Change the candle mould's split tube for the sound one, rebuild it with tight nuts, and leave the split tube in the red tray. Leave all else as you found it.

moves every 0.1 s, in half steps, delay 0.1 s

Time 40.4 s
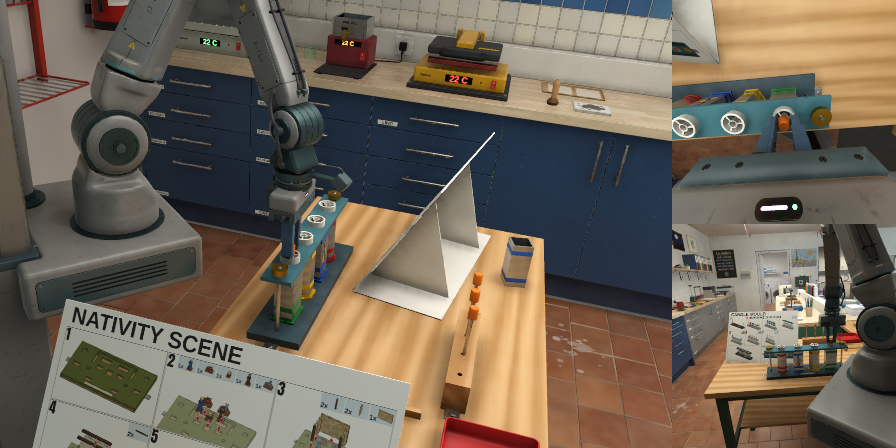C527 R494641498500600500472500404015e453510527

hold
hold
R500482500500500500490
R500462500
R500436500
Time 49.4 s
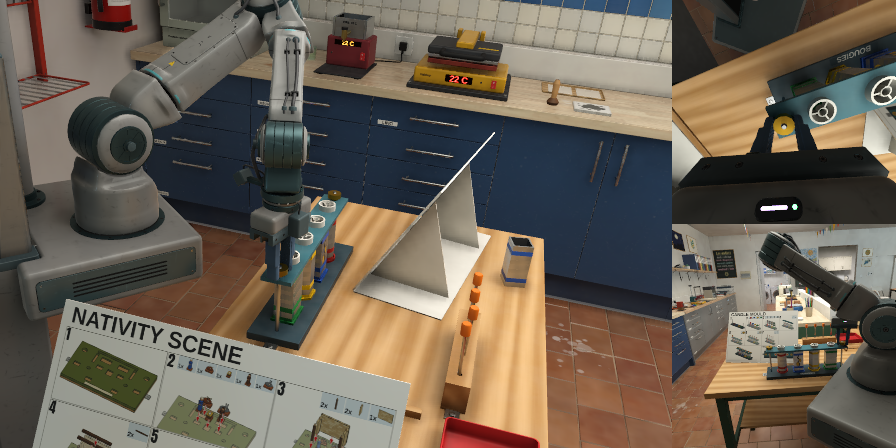C527 R490644485500600500552500585028e479546563

hold
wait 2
R498498499500492500500
R498498499498452499500e493488494
R498498499498410499500
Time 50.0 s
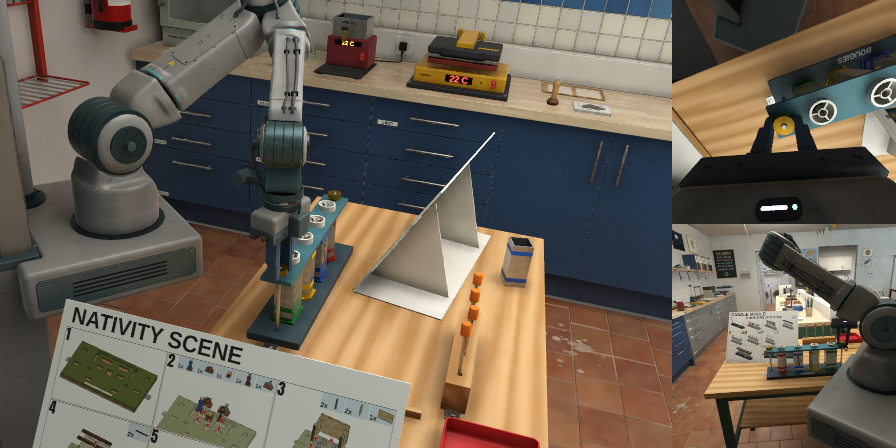C527 R490644485500600500547500588028e479546563

R498498499498388499500
R501498498500386500500
R501498498500386500500e481458470
R501498498498384499500
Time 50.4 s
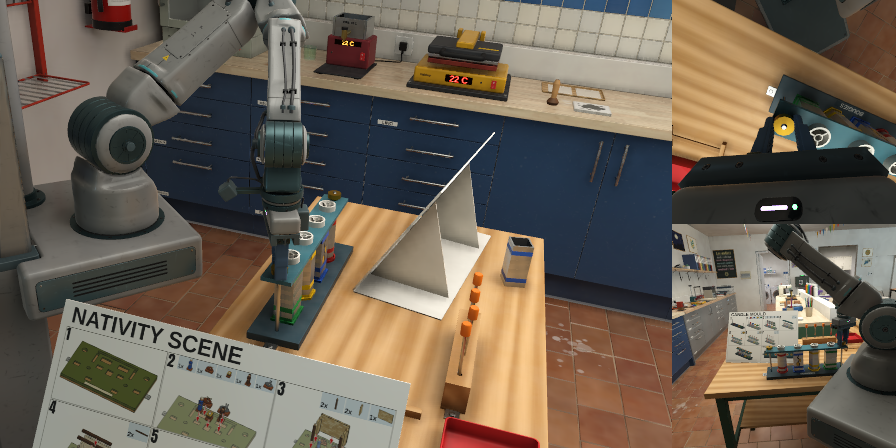C527 R490644485500600500460500592027e475536556

R500498500498384499500
R500498500498386499500
R500498500498386499500e478458459
R498498499498386499500
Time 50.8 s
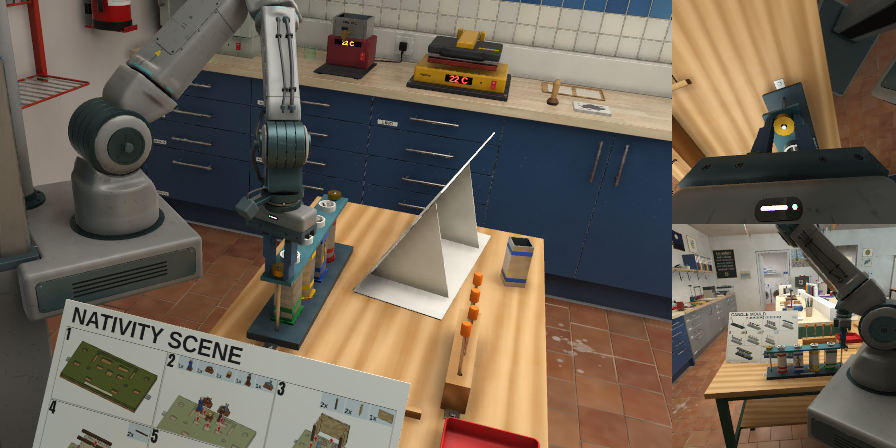C527 R490644485500600500409500541027e471529550

R498498499500386500500
R498498499500384500500e474464451
R498498499500384500500
R498498499500386500500
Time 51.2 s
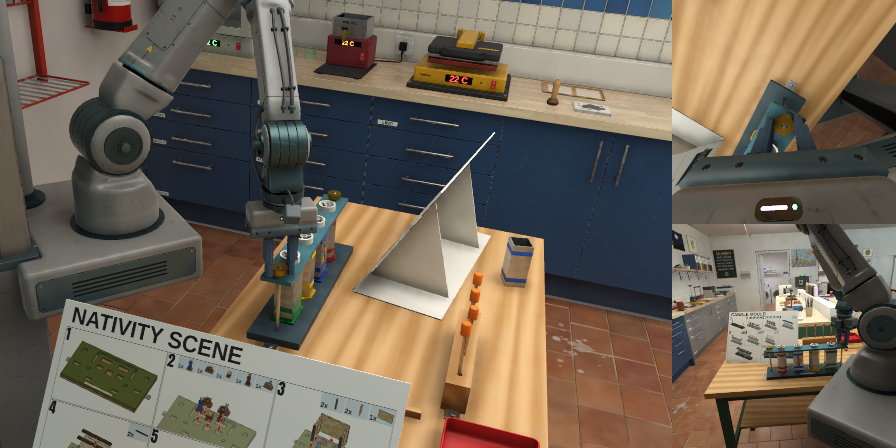C527 R491644485500600500409500458027e466521540

R498498499498386499500
R498498499498386499500e477476454
R498498499500386500500
R496498499500384500500
